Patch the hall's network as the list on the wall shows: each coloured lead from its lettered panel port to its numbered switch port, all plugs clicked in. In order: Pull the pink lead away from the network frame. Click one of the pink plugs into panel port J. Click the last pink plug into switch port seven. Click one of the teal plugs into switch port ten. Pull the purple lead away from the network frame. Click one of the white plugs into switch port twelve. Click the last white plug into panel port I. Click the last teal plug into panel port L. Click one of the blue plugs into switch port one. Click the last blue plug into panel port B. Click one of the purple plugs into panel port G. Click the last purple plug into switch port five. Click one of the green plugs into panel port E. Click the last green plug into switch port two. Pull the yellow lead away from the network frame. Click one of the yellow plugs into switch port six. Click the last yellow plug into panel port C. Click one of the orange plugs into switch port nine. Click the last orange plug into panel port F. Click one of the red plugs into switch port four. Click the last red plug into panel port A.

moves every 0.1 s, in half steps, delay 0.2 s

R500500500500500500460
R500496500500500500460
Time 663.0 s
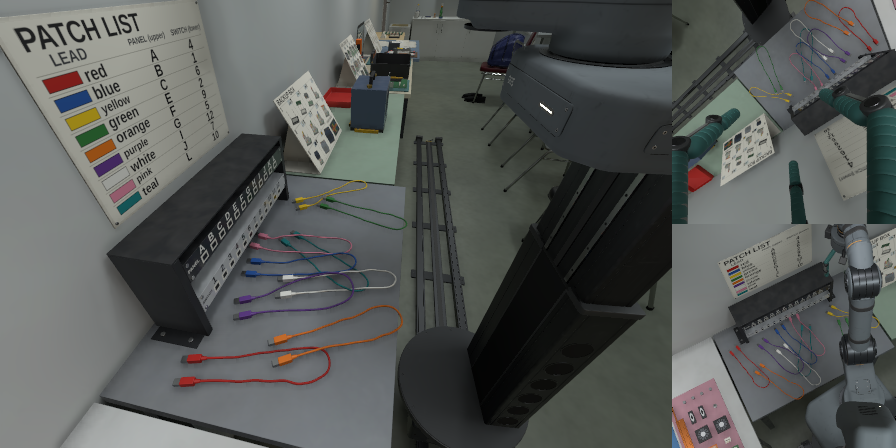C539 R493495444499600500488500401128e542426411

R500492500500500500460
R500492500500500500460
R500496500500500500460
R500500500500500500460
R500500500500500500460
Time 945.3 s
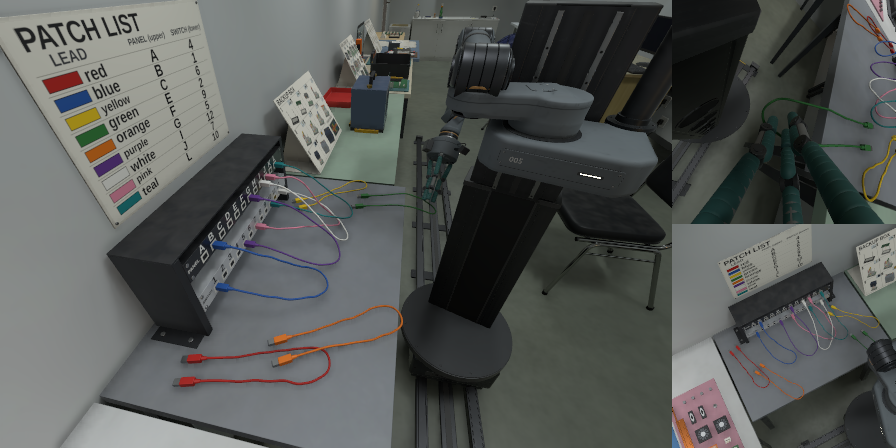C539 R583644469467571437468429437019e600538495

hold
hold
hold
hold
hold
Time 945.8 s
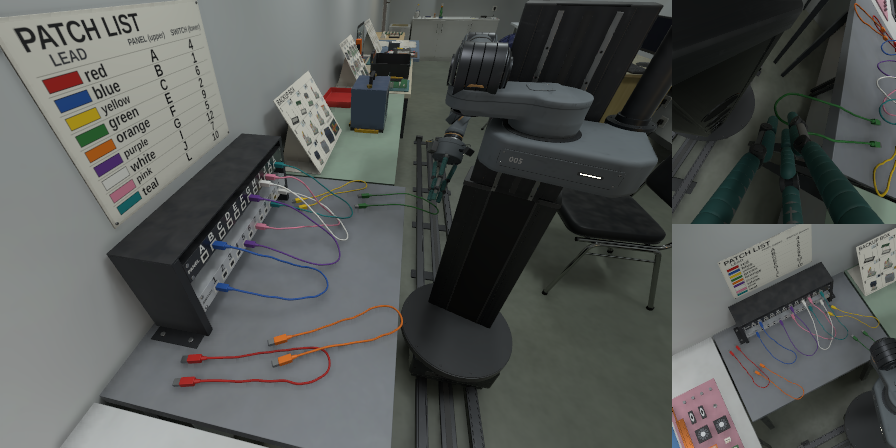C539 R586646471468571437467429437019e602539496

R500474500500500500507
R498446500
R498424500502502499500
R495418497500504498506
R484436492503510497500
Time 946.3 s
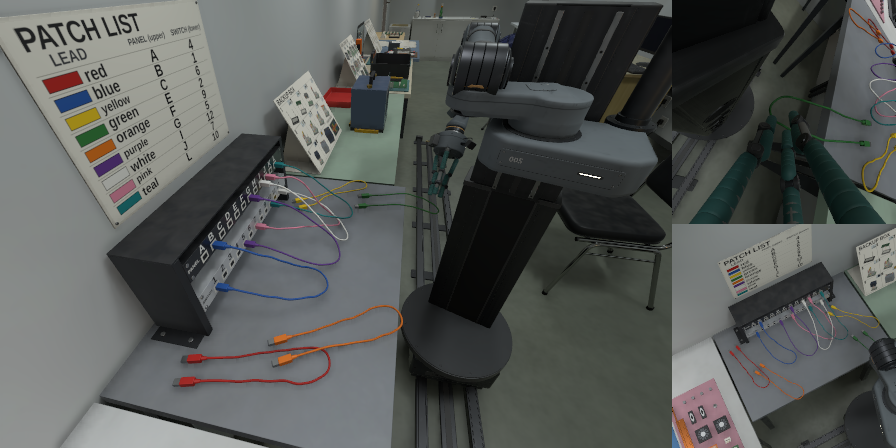C539 R586636471468572438467431436026e601529493

R472460489506516493500
R459480483509524490500
R453488482511528488500
R452492480513530489500
R451492482514532487500
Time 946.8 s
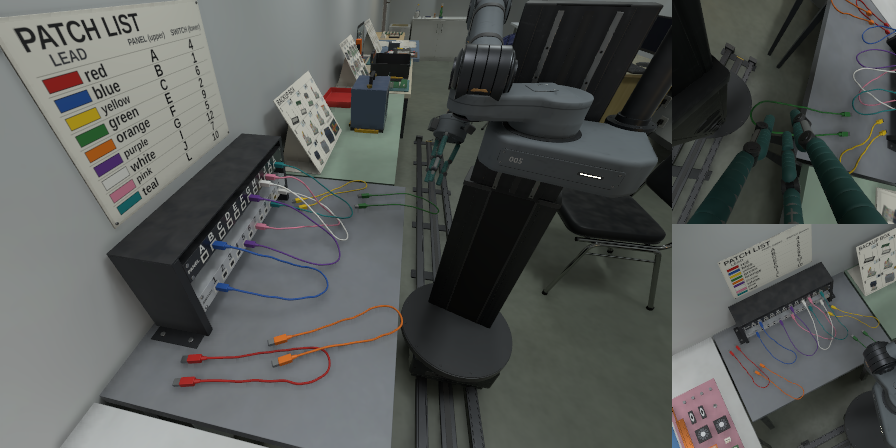C539 R577626468464579450451439438030e597513483

R451492482514532487500
R451492482513530489500
R449492481513532491500
R450490479510534492500e472464456
R450490479505534495500e473472460
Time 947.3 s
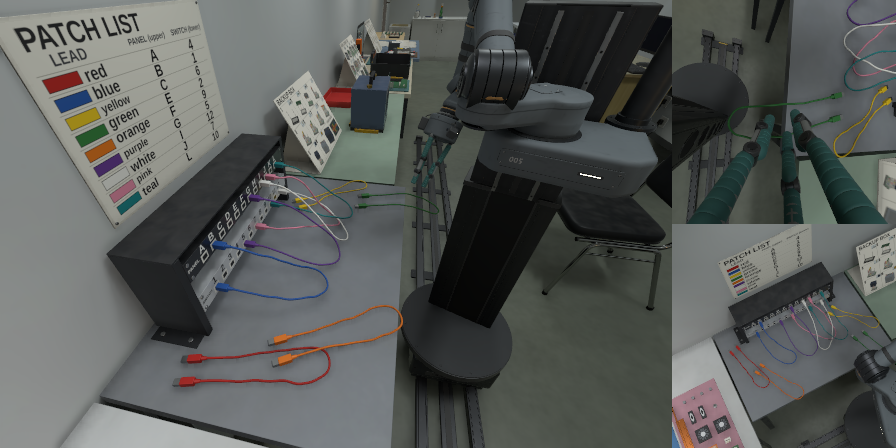C539 R564624463462588472427453450030e589501468

R448492479502536499500e475486461
R447494481501536504500e482496465
R449492481500536508500e487494468
R449492483500534510500e487500470
R447492482500534510500
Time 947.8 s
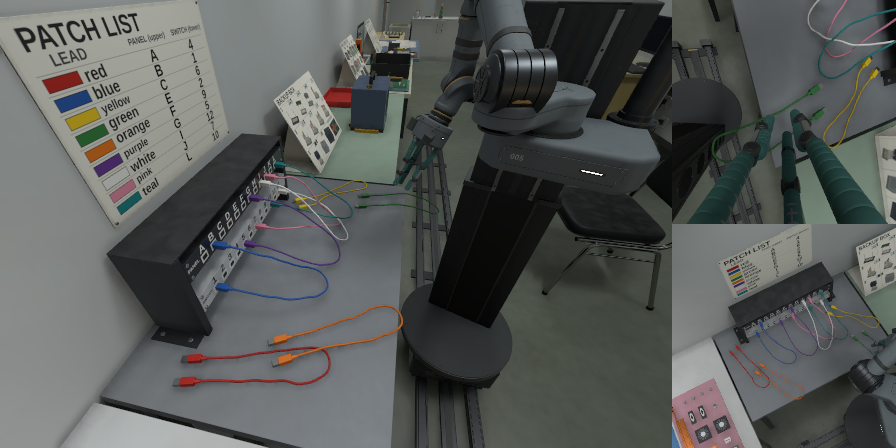C539 R550621457456589488414455475030e582497458

R445496482499534512500
R445502482499534512500e475516475
R449514489499526514500
R453526497500516516500e482548516
R473520501501508513500e493536519
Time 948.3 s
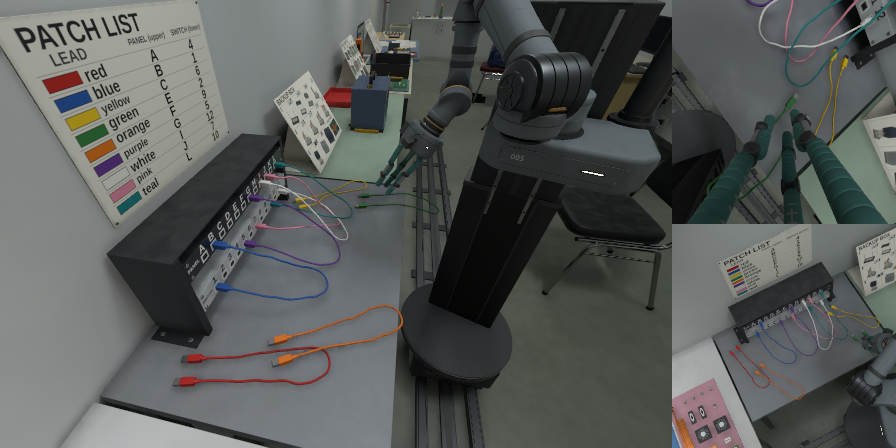C539 R536622452447585501415447502030e576501450

Re501516513
hold
hold
hold
R498500500
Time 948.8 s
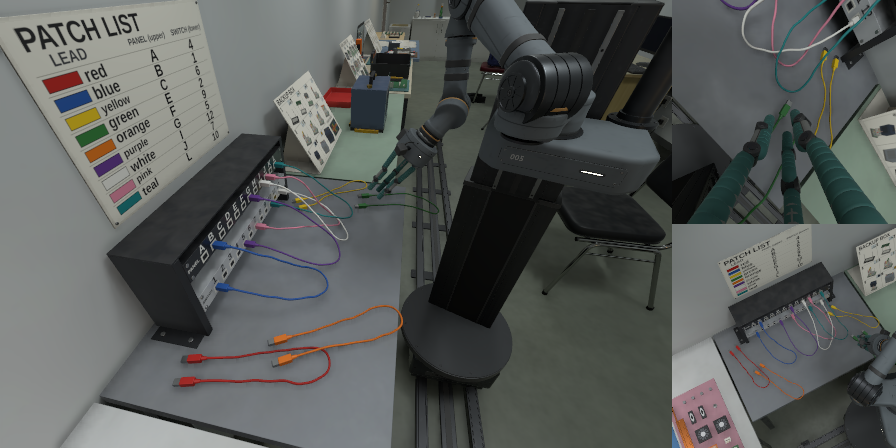C539 R533625452442582503419442504030e575505453

R494504500499498504500
R485514502500492508500
R480520507501488513500e506542543
R476524506500486515500e505550555
R476528506500486515500e505554555
R478530507500486515500
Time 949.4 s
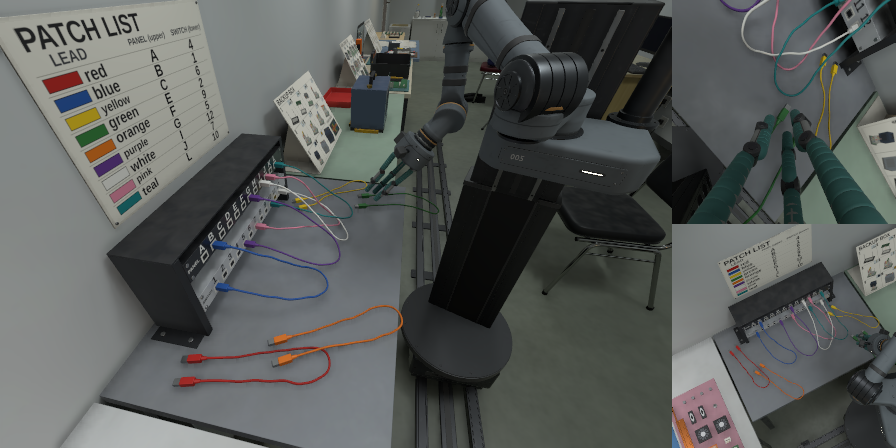C539 R530628453437578500422437499030e576513461

R484530504499490512500
R493530502
R498524501500500502490
R500516500
hold
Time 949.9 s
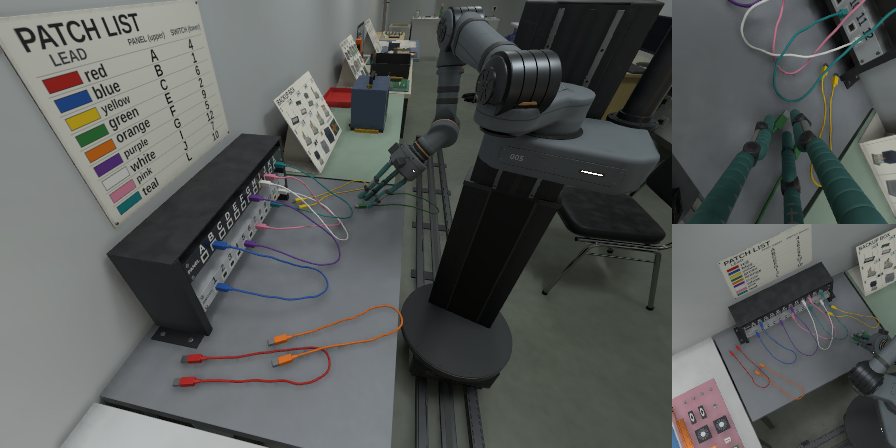C539 R525636454430571493429430493030e577525468

hold
R500500500500500500480
hold
hold
hold
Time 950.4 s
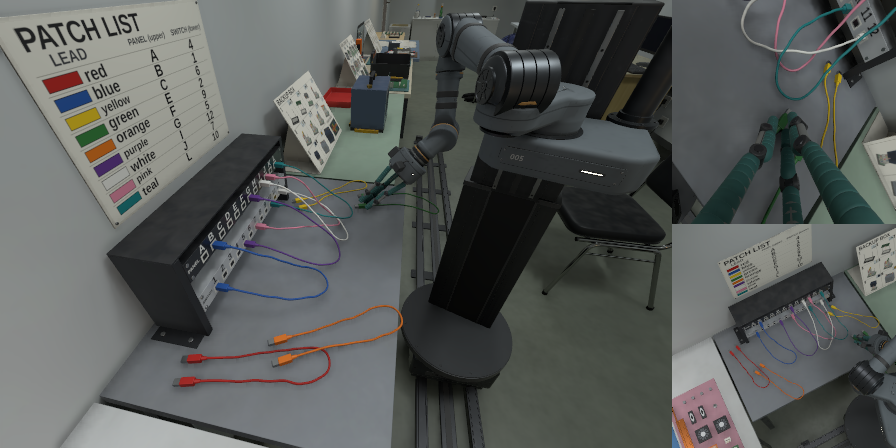C539 R525637454430571494429430493018e577526469

hold
hold
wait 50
R502496500
R508476500500500498500
R513454499501500496500
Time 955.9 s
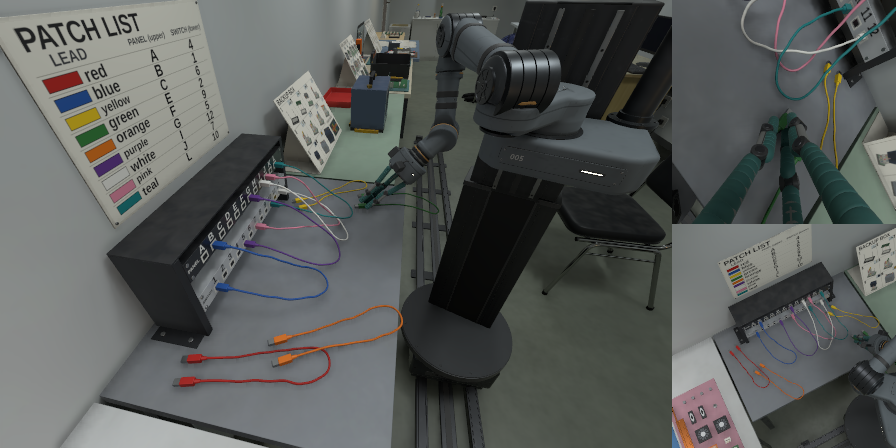C539 R525637454430571494429430493016e577526469

R508440492
R498436483500502500500
R480446464500504502500
R463456443499506504500
R451462426499508506500
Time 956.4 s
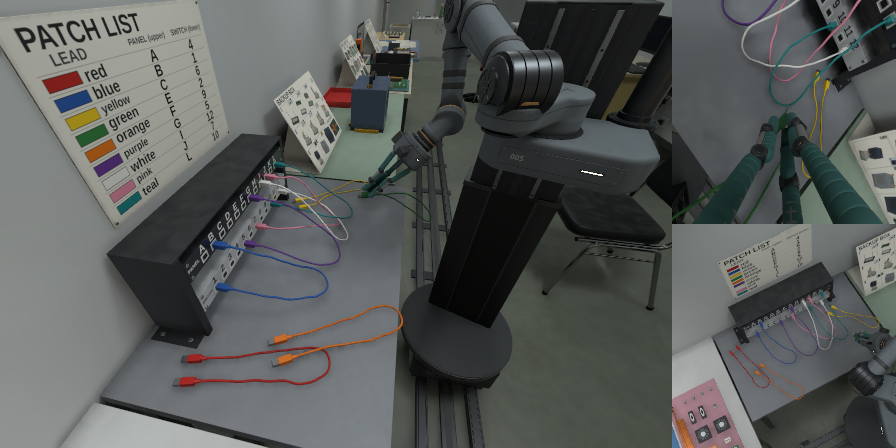C539 R526622450431572495428431494016e576510463

R450464419501510504500e435472414
R450464419501510502500e435466381
R451464417501510502500e444464360
R451464417501512502500
R450462419501512502500
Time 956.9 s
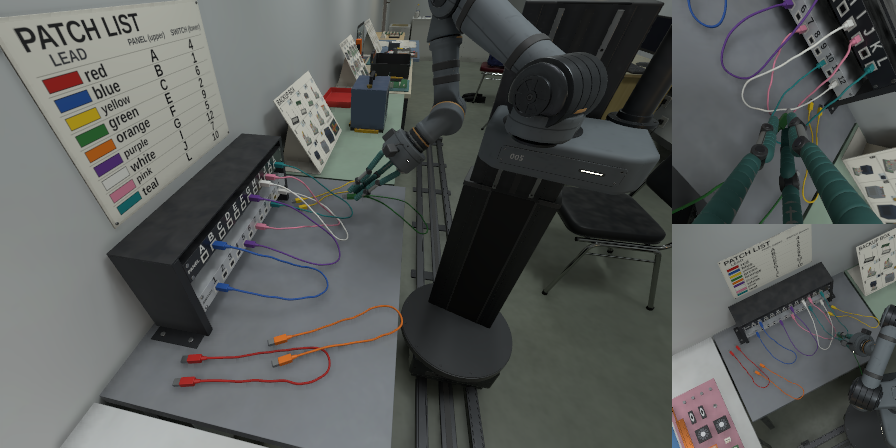C539 R512612429429571501429429500016e560502436

R448462419502510500500
R446462418501510502500
R448462419501512502500e534466356
R448462419501512502500
R450460419501510502500
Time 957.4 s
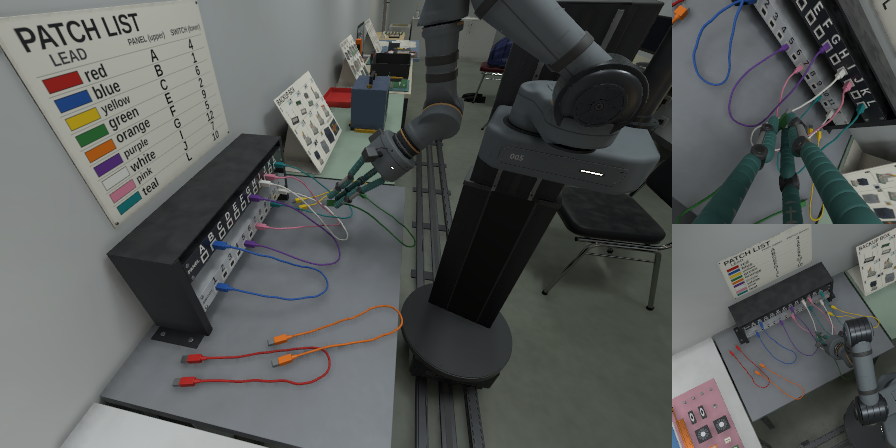C539 R498603407429570509431428507016e555492400

R440464427502510500500
R425470438500510500500
R417474452500508502500
R411484476
R408496497
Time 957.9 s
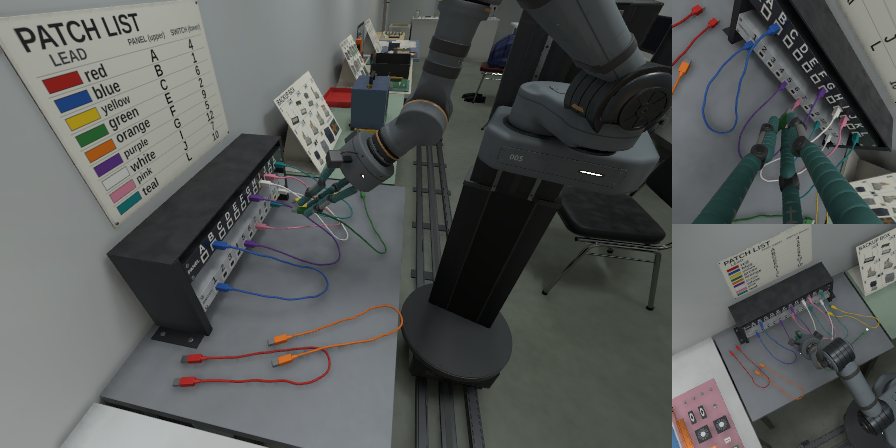C539 R481593388429569516432428513016e556488377

R415510512500500500500
R426518514
R441522512500500502500
R456522512
R475514510
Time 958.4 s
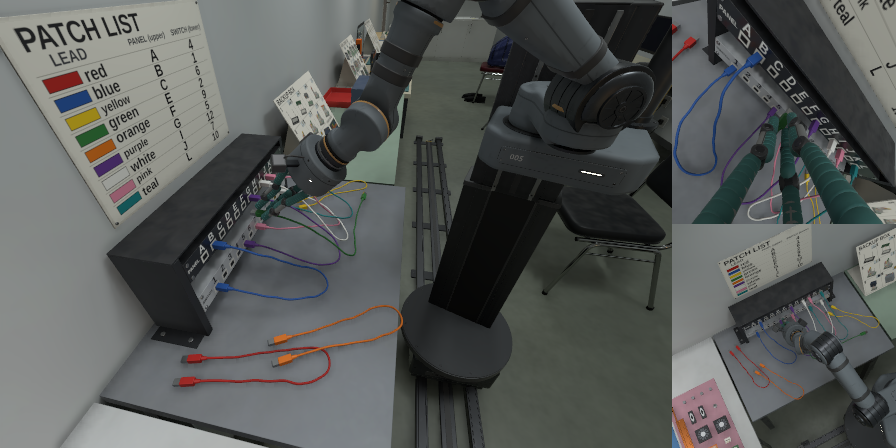C539 R460596389430569516432428514016e543495378

hold
R501500504
R501500502
hold
hold
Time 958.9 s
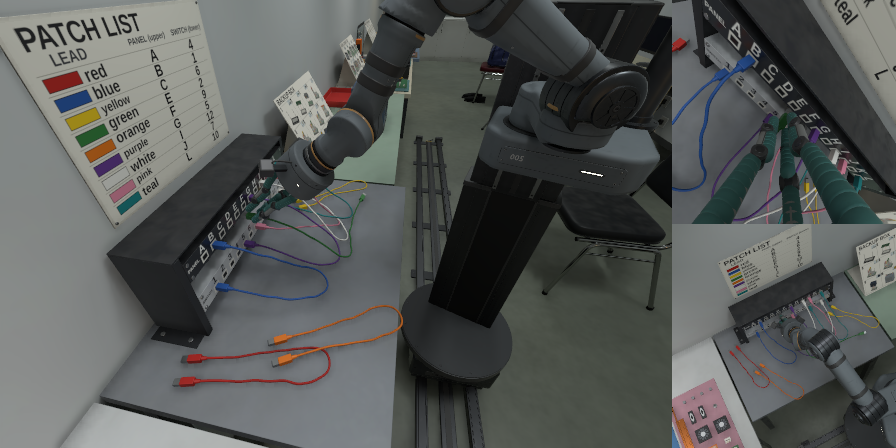C539 R457598390429569516433427514016e541497379

R500500502
R500500502
hold
hold
hold
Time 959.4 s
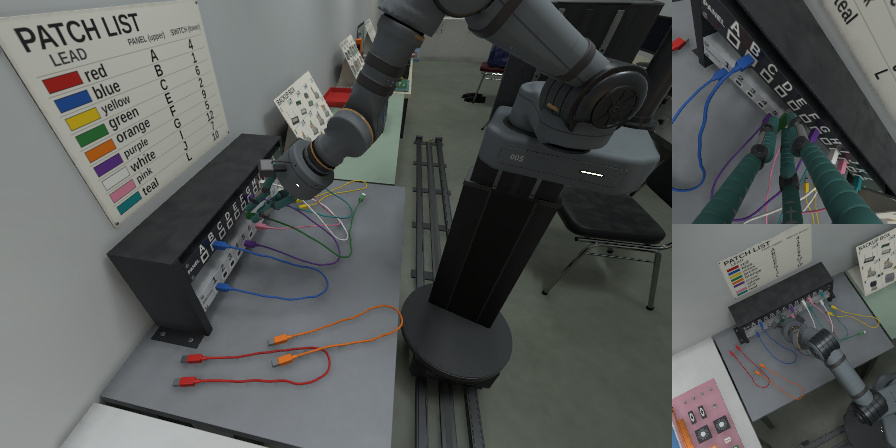C539 R457598390429569516433427514016e540497379

hold
R494498500496502499500
R485496500495502497500
R485496502495500497500
R489500501
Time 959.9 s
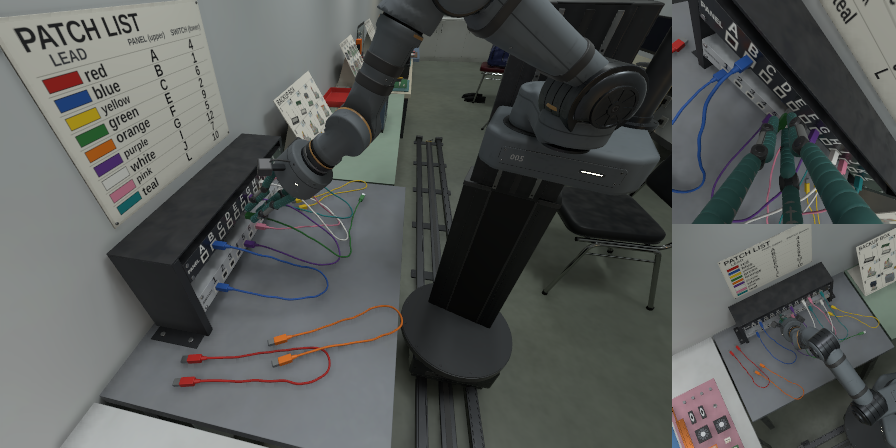C539 R455597390430570515432428516016e540497380

R491500502
R491498502
hold
hold
hold
